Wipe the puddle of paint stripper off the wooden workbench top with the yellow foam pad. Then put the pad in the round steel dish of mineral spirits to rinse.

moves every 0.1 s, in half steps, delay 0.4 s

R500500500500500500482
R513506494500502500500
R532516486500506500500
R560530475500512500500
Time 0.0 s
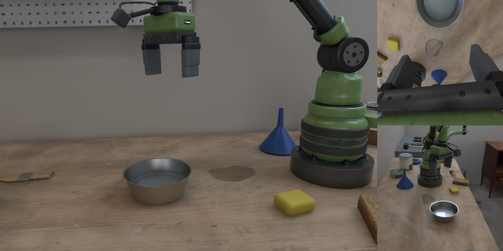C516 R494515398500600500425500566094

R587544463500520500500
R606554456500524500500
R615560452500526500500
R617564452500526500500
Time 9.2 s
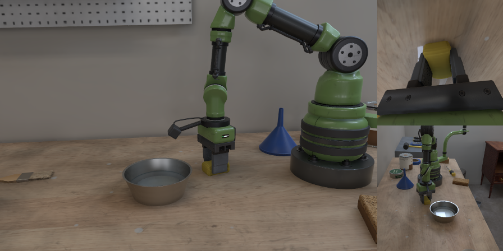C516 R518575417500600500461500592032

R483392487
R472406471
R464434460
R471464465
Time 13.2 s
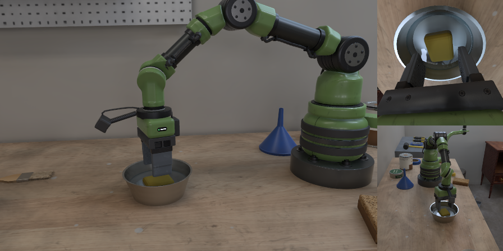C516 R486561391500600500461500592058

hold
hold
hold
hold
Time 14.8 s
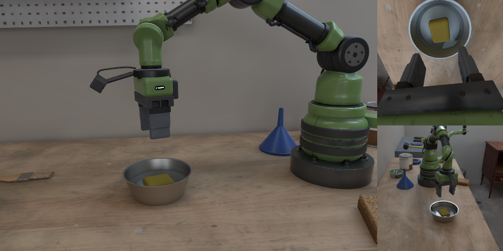C516 R486544391500600500461500592058

hold
hold
hold
hold
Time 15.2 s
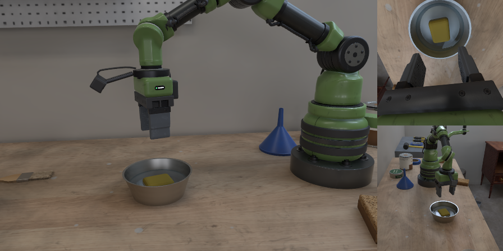C516 R486544391500600500461500592058

done
